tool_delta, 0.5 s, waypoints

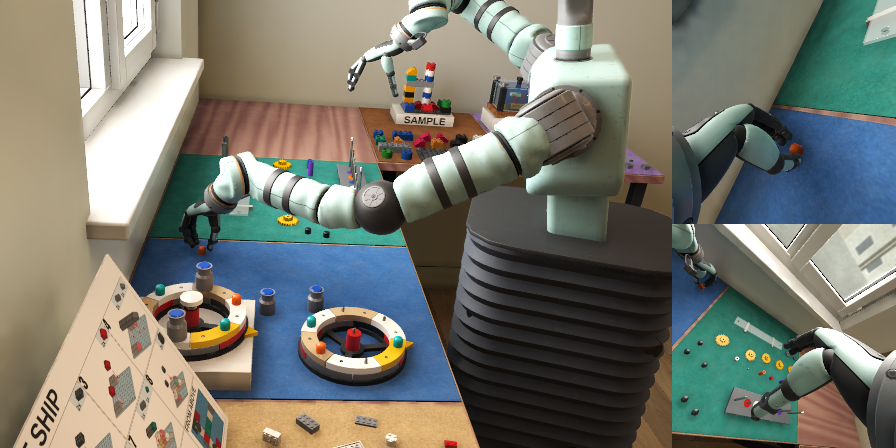R 112 372 1480, 0 100 0, -96 0 26, 81, tips 13 -10 103, 18 89 104, 3 90 105. L -220 650 1230, 1 100 0, 90 0 -43, 23, tips 13 -22 104, 17 -57 105, 4 -57 105. Base. Camera 1428, 3 43 90, 100 -8 0

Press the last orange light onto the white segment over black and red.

R500500500 L499500508501499500486t500494500i500509500m500508500 B500500500
